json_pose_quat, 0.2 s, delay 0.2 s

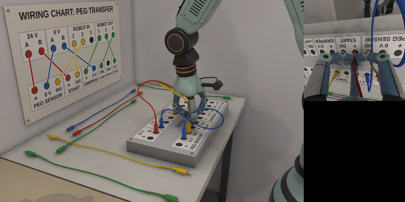R 298 -176 76, -13 -14 -98, 62 76 -20, 7, tips 0 -11 132, 10 5 132, -10 5 132. Base. Camera 139 612 436, 33 -87 -36, -94 -35 -1
{"arm": {"position": [0.298, -0.176, 0.076], "rotation": [0.039, -0.337, -0.936, 0.091], "gripper": 0.007, "thumb": [0.000, -0.011, 0.132], "index": [0.010, 0.005, 0.132], "middle": [-0.010, 0.005, 0.132]}, "base": [0.000, 0.000, 0.000]}

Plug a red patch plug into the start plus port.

{"arm": {"position": [0.298, -0.177, 0.070], "rotation": [0.054, -0.335, -0.940, 0.050], "gripper": 0.000, "thumb": [0.000, -0.006, 0.129], "index": [0.003, 0.001, 0.128], "middle": [-0.003, 0.002, 0.128]}}
